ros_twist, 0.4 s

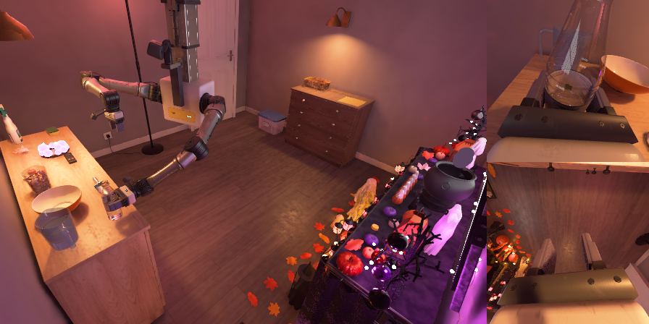R 430 -191 258, 0 -1 -100, -17 -99 0, 46. L 775 64 79, 93 -36 0, -36 -93 0, 60. Base. Camera 1328 937 896, -78 -31 -55, -40 92 5

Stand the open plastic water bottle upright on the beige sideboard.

right_twist: {linear: {x: 0.000, y: 0.000, z: 0.000}, angular: {x: 0.00, y: 0.00, z: 0.00}}
right_gripper: {position: 0.046}
left_twist: {linear: {x: 0.000, y: -0.002, z: -0.024}, angular: {x: 0.00, y: 0.00, z: 0.00}}
left_gripper: {position: 0.056}
cmd_vel: {linear: {x: 0.000, y: 0.000}, angular: {z: 0.000}}
